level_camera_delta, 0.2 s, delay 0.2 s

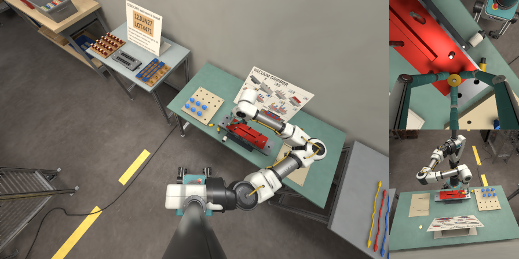R 264 848 379, 0 100 0, -96 0 29, 22, tips 0 -17 198, 15 9 199, -15 9 199. Base. Camera 953, 0 93 36, 100 1 0

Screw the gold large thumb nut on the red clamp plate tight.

R498499502500531500485t500517494i477486490m523488490 B500500500
